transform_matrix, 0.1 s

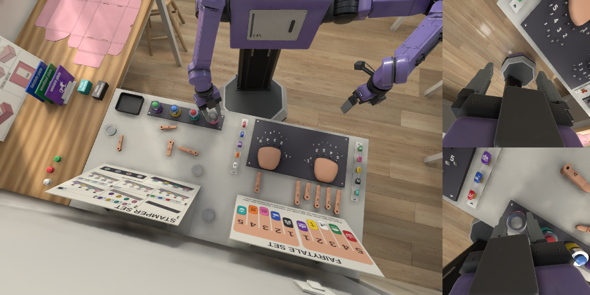R 414 -229 68, 33 19 -93, 49 -87 0, 43. L 400 309 166, 0 0 -100, 41 -91 0, 94. Base. Camera 826 -157 984, -29 -3 -96, -3 100 -3
right matrix: 0.810 0.485 0.329 0.414 0.449 -0.874 0.185 -0.229 0.378 -0.003 -0.926 0.068; gripper: 0.043
left matrix: 0.913 0.407 0.003 0.400 0.407 -0.913 -0.001 0.309 0.002 0.002 -1.000 0.166; gripper: 0.094
base: 0.000 0.000 0.000

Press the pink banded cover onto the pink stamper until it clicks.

right matrix: 0.811 0.485 0.327 0.413 0.449 -0.874 0.184 -0.229 0.375 -0.002 -0.927 0.068; gripper: 0.033
left matrix: 0.913 0.407 0.002 0.400 0.407 -0.913 0.000 0.308 0.002 0.001 -1.000 0.165
base: 0.000 0.000 -0.001
